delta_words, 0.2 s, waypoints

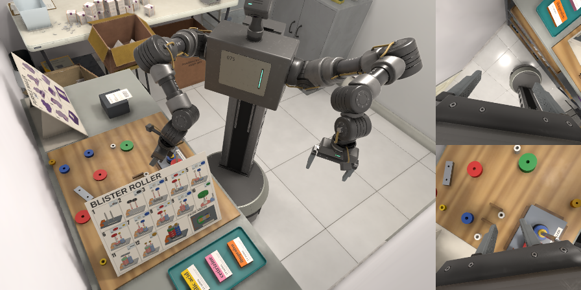R -181 972 769, -41 90 11, 27 0 96, 48. L 422 775 595, 0 100 0, -93 0 37, 110. Base. Camera 1090, 6 75 66, 100 -8 0

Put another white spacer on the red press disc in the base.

R left 34 down 37 near 10 tipnear 1 cw 8 tipright 4 open 15 L right 0
